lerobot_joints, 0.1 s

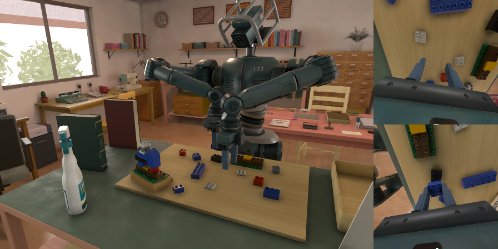R joints 103 24 -110 122 -87 72 0, 331 -56 92, 0 -1 -100, 100 9 0, 30. L joints 103 16 -115 84 -74 71 -37, 493 56 97, -1 0 -100, -99 17 1, 50. Torso joints 490. Base. Camera 1236 281 474, -85 -44 -29, -46 89 -3
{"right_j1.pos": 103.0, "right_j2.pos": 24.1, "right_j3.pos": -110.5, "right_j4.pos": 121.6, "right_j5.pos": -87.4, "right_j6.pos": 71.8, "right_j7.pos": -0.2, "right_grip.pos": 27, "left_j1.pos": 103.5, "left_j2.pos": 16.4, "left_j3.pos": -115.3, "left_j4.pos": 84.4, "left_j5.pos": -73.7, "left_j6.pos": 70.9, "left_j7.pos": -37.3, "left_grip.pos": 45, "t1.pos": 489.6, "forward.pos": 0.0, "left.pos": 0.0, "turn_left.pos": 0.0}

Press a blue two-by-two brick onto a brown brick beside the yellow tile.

{"right_j1.pos": 101.8, "right_j2.pos": 15.3, "right_j3.pos": -107.6, "right_j4.pos": 116.8, "right_j5.pos": -86.0, "right_j6.pos": 72.5, "right_j7.pos": 4.7, "right_grip.pos": 0, "left_j1.pos": 100.9, "left_j2.pos": 13.2, "left_j3.pos": -114.4, "left_j4.pos": 74.8, "left_j5.pos": -73.3, "left_j6.pos": 72.3, "left_j7.pos": -44.4, "left_grip.pos": 45, "t1.pos": 489.6, "forward.pos": -0.1, "left.pos": 0.0, "turn_left.pos": 0.0}
